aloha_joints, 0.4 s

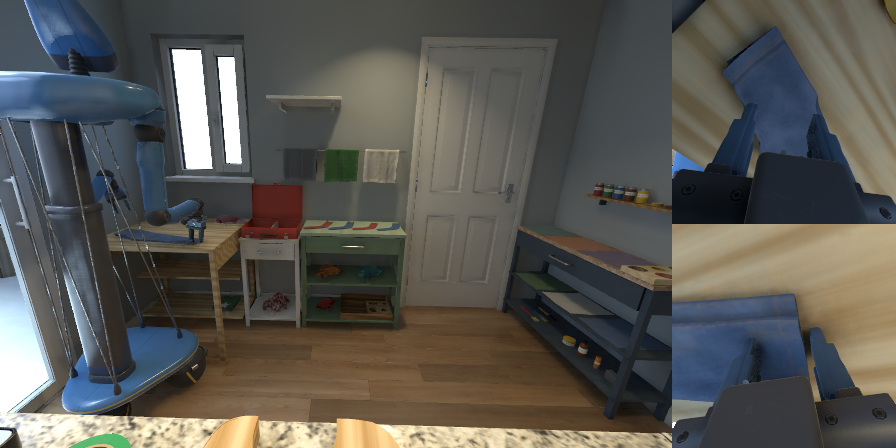R joints 2 -11 107 7 -95 6, 371 -195 776, 1 13 -99, -11 -99 -13, 49. L joints 12 -6 129 4 -104 30, 435 278 934, 34 0 -94, 61 -76 22, 50. Torso joints 701. Base. Camera -1150 -1087 1319, 96 4 -26, 5 -100 2
[0.217, -0.103, 2.253, 0.075, -1.808, 0.522, 0.53, 0.026, -0.189, 1.863, 0.128, -1.662, 0.099, 0.52, 0.701, 0.000, 0.000, 0.000]

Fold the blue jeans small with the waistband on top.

[0.217, -0.102, 2.254, 0.075, -1.809, 0.523, 0.53, -0.003, -0.187, 1.855, 0.120, -1.654, 0.128, 0.39, 0.701, 0.000, 0.000, 0.000]
